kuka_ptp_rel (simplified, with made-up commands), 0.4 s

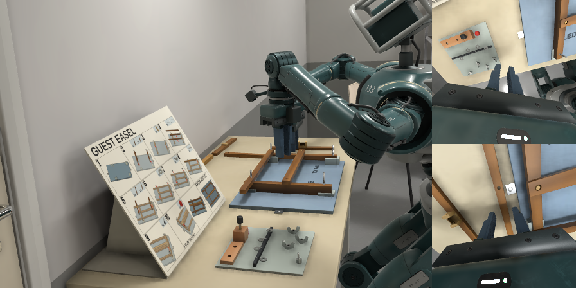R joints 106 58 -108 122 -85 83 -114, 382 -232 828, 0 -1 -100, 7 100 -1, 36. L joints 110 79 -80 123 -70 113 18, 320 337 976, 0 0 -100, -51 -86 0, 16. Torso joints 257. Base. Camera 111 1533 1323, 29 -92 -26, -96 -29 -6

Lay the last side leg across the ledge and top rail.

R: PTP_REL {A1 -0.79, A2 -0.01, A3 -0.33, A4 0.01, A5 -0.87, A6 -0.66, A7 0.10}
